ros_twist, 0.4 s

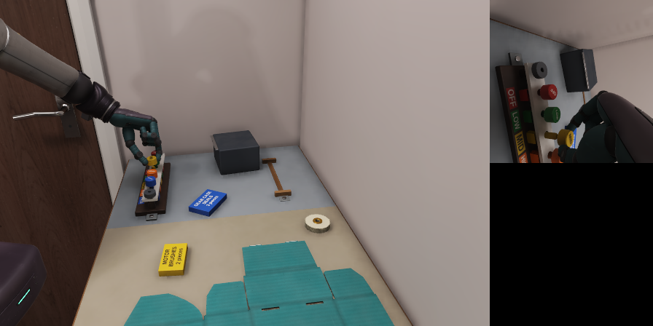R 227 485 85, 41 -38 -83, 68 73 0, 10, tips 15 28 124, 15 62 125, 7 45 63, -10 42 56, -22 41 52. Base. Camera 605 -289 483, -16 88 -45, 99 17 -3

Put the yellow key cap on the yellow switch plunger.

twist: {linear: {x: 0.003, y: 0.000, z: -0.016}, angular: {x: -0.03, y: 0.01, z: 0.00}}
gripper: {position: 0.000}
thumb: {thumb_x: 0.000, thumb_y: 0.000, thumb_z: 0.000}
index: {index_x: 0.000, index_y: 0.000, index_z: 0.000}
middle: {middle_x: 0.000, middle_y: 0.000, middle_z: 0.000}
ring: {ring_x: 0.000, ring_y: 0.000, ring_z: 0.000}
little: {little_x: 0.000, little_y: 0.000, little_z: 0.000}
cmd_vel: {linear: {x: 0.000, y: 0.000}, angular: {z: 0.000}}
